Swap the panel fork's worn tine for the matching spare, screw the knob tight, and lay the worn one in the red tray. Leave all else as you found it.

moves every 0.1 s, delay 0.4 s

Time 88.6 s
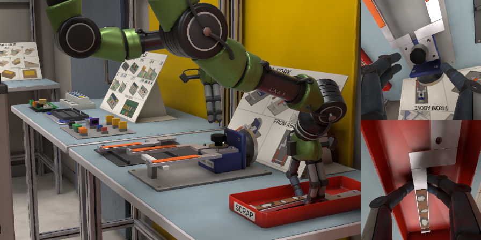C511 R570604567504600498545496411021t500480645i512518646m488518646e505508520 L523571646508598482502518598074t500546645i512455647m488455647e434515607

R496453500503500496500t500496501i500505501m500505501 L478494524511500485500
R488451500509500489500t500489501i500511501m500512501 L483495519509500488500
R481457500515499482500t500488500i500512500m500512500 L488496513506500491500
R476465499519499478500t500491500i500509500 L493498506
R478472499519500477500
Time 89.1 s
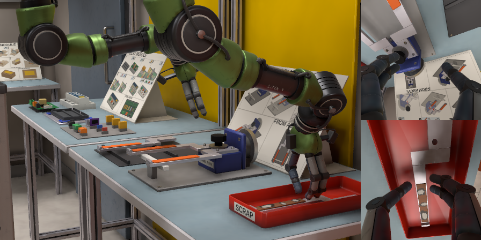C511 R570598567505600498545496411035t500473645i512525646m488525646e501510519 L512567660535594500505498600079t500549645i512452647m488452647e415518601

R483480499516500482500 L499499500
R489487499511500487500
R494493500506500493500
hold
hold
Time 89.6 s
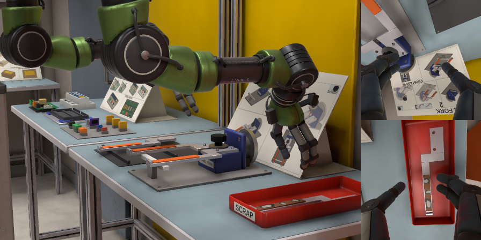C511 R564581568526595516546502411058t500462645i512537647m488537646e476518507 L508566666546588508504489599079t500549645i512452647m488452647e408519597

hold
hold
hold
hold
hold
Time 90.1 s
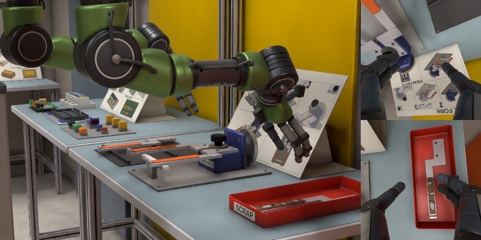C511 R561576568540587528546507412060t500461645i512537647m488538646e467519503 L508566666546588508504489599079t500549645i512452647m488452647e408519597

hold
hold
hold
R499499499
hold
